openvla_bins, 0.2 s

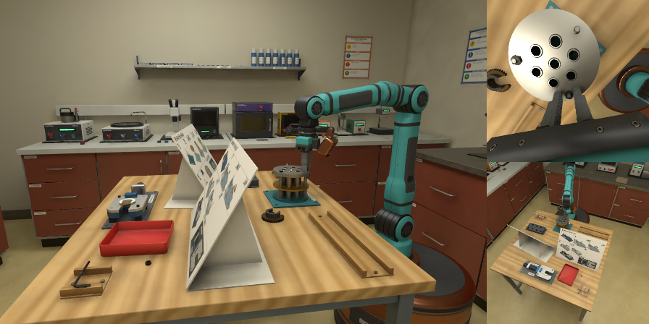R 237 20 1112, 0 97 23, 53 -19 82, 21. Base. Camera 1262, 0 -97 -23

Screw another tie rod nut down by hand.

128 128 128 128 127 128 0 128 128 128
